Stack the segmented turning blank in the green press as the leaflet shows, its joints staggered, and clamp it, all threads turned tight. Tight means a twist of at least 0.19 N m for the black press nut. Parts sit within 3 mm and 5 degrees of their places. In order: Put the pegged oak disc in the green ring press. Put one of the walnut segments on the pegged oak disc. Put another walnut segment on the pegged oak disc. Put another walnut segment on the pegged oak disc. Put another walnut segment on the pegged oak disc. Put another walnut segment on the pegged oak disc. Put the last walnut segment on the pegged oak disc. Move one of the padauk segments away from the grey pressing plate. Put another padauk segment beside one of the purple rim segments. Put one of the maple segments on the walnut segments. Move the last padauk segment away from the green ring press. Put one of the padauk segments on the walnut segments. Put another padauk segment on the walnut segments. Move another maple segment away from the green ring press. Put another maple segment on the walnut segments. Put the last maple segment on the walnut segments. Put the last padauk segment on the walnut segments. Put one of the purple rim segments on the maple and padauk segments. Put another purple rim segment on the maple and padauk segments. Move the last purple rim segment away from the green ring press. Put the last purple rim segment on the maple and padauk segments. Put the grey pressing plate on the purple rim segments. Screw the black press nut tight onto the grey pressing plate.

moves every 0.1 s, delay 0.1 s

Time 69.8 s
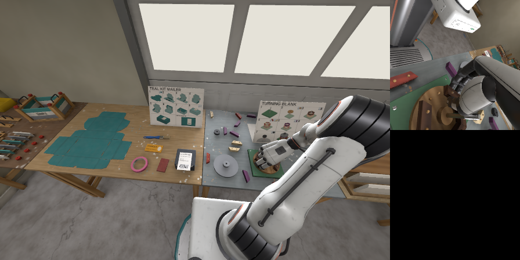C549 R604685341494598520408502460017t521548676i533587678m508587677r486560579l469560572e582549294

hold
R499503499
hold
hold
R498498499500499500500
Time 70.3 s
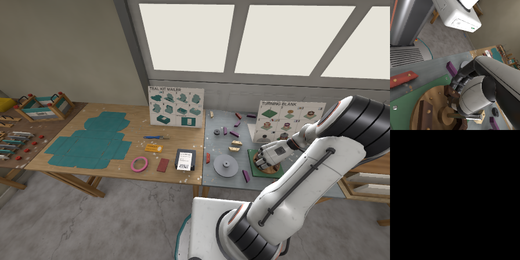C549 R604685341494598520408502460017t521548676i533586678m508587677r486560579l469560572e582549294

R497495499500498500500
hold
R499500500
R499503499
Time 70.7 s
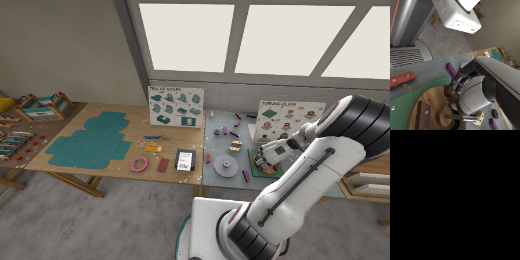C549 R603684341493598520409502459017t521548676i533587678m508587677r486560579l469560572e581548294

R499504499t503512496r499501500
R500505499
R500505500
R500503500
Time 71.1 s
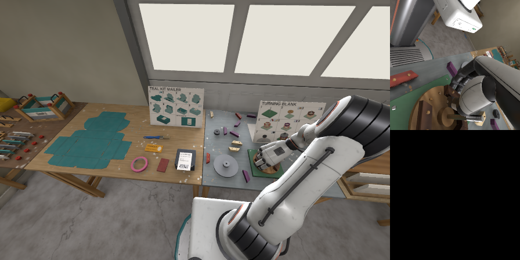C549 R603686341493598520409502459017t522548676i533587678m508587677r485561580l469560572e582549294

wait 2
Rt501506498i500496499m500497499
R499500499t500500501i500499500m500499500
R499499499t500499500i500501500m500501500
Rt500499500i500502500m500502500
R499497499t500499499i500503500m500503500
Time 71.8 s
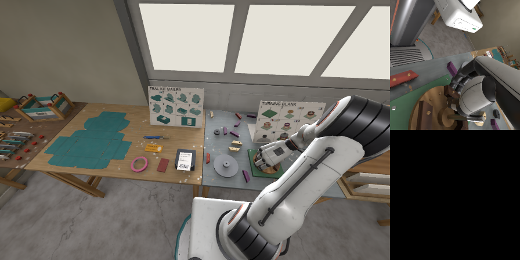C549 R603686341493598520409502459021t522546676i533588678m509588677r485561580l469560572e582549294

R498494499t500498500i500503500m500503500
R498490499t500497500i500503500m500503500
R498485499
R499474499r500499501l500499501
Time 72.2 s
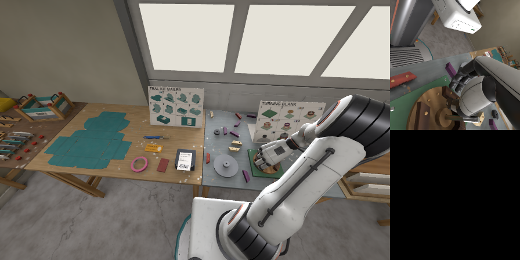C549 R602682340493598520409502459027t521543676i533592678m509592677r485561580l469560572e580547292

R500464498t500498500i500501500m500501500r501499502l500498505
R504454497500499500500t500497500i500501500r501497509l500498504
R510451495499497500500t500497501i500501500m500501501r501498506l501498507
R524460491498493499500i500501500r500499504l501500505
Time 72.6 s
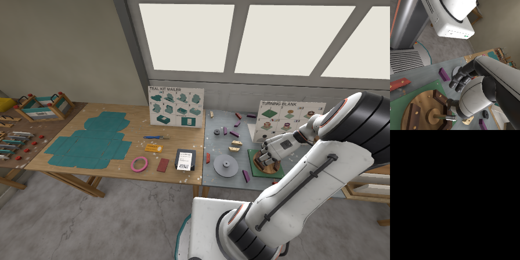C549 R605664339493598521410503457031t521540676i533593678m509593678r486558587l469557578e574541286

R538475487498489498500m500501500r499500503l500501504
R547495483498488498500l500500502
R550511482498487497500r500500503l500500502
R550520481498487497500r500500503l501499501
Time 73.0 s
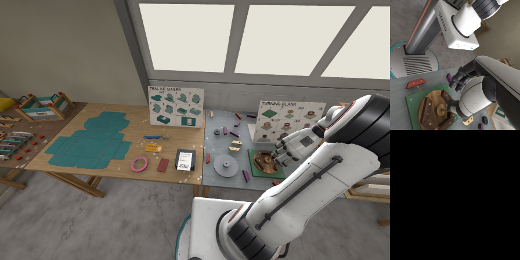C549 R623660333493598518419505442032t521539677i533593678m509594678r486558590l469557582e581545287

R549521482498487496500r500500503l501499501
R548521482499487496500r500500503l501499501
R548521482499487496500l501499501
R548522481499487495500l501499501
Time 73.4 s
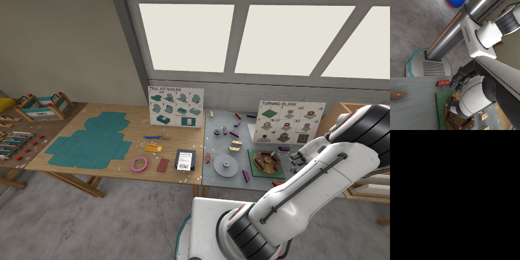C549 R644669325492598515432506427032t521539677i533593678m509594678r486557594l470556584e592554290

R549522481500487495500
R548522482500487495500
R546523482500487495500
R535521486500490496500
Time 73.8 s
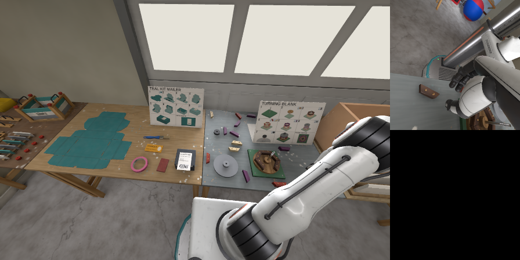C549 R665679317494599514448509415032t521539677i533593678m509594678r486557594l470555584e602564292

R523517490500493497500
R511509495
hold
hold
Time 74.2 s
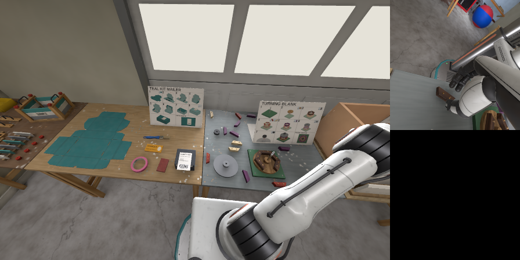C549 R671683315495599514453510412032t521540677i533593678m509594678r486557594l470555584e605568292

hold
R502510498500500499500
R504520497500500498500
R503523497
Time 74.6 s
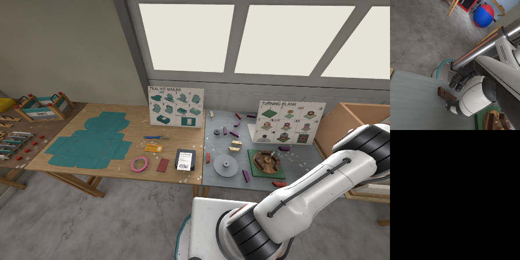C549 R672688314496599514453510412032t521540677i533593678m509594678r486557594l470555584e607570292

R500519499
R499514500
R499509500
hold
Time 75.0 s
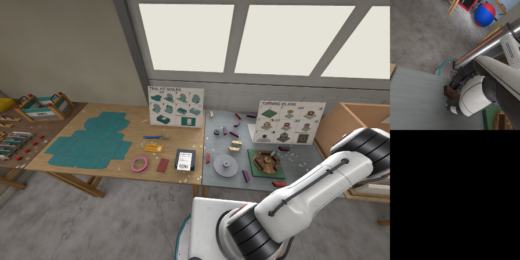C549 R673694314497599514453511412032t521540677i533593678m509594678r486557594l470555584e608573293

R499501499
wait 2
Rt500503500i501499501m500498501
Rt500506500i501494501m500492501
R500500500i500491500m500494500
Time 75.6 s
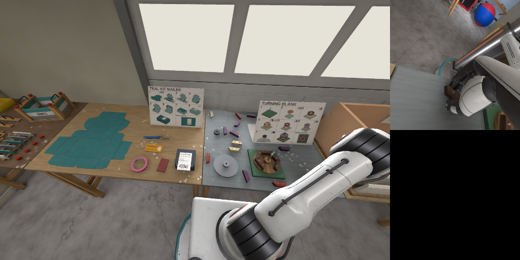C549 R673694314497599514453510412029t521541677i534592678m509592678r486557594l470555584e608573293

Rt500505500i500494500m500494499
Rt500505500i500496500m500496500
Rt501505498i500498499m500497499r500500499
Rt501510496i499496498m500495497r500500496l500501497
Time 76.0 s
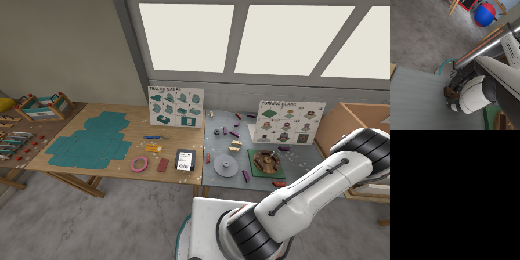C549 R673694314497599514453511412019t521545677i534585679m509586679r486557594l470555584e608573293

Rt501514496i499494498m500494497l501500496
R498497500t501514496i499493498r500500496l501501496
R495486501500499500500m500494498r500500496l501501496
R490473503500498500500m500493497r500500496
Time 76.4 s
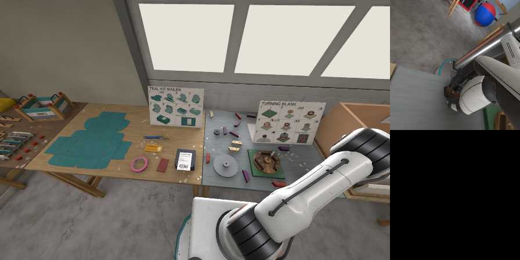C549 R672694314497599514454511412017t522547676i534585678m509586678r486557589l470556580e607571293

R479466507500496500500r500501496l500501497
R466469511499494501500m499493497r500501496l500501497
R456476514498492501500
R452484515497490501500r499501496l500501497
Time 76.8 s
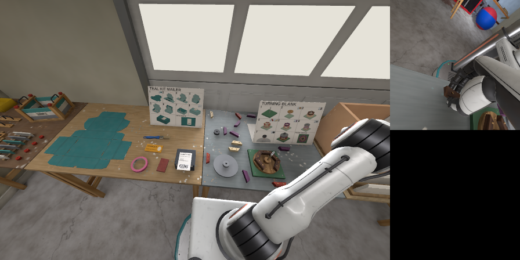C549 R662681318496599513460511409017t522547676i534585678m509586678r486558584l470558576e596559293

R450489516497490502500
R450492517497490502500
R450494517498491502500r500502498l500501499
R449494517498491502500
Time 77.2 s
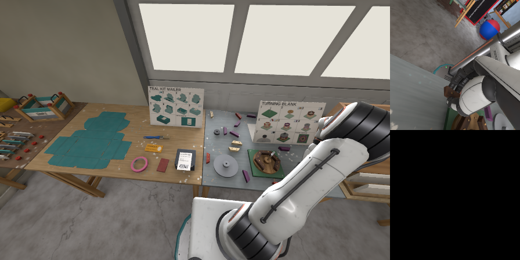C549 R641677325493599509474507404017t522547676i534585678m509586678r486559581l469559573e584551295

R450494516498490501500
R451496516498490501500
R461500512498493501500
R474503508499495502500
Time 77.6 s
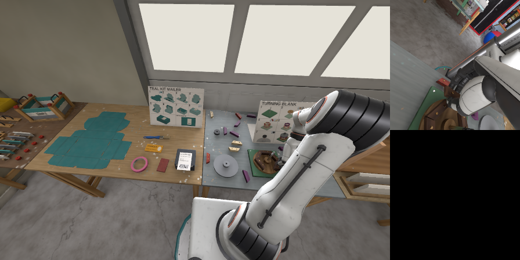C549 R620675332492600505488504401017t522547676i534585678m509586678r486560580l469560572e573546297

R487503504
hold
hold
hold
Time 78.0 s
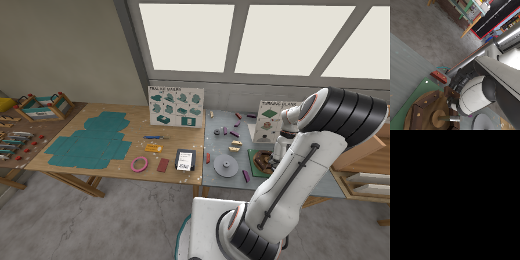C549 R615676333491600504492503400017t522547676i534585678m509586678r486560580l469560572e572546298

hold
hold
hold
R500499499
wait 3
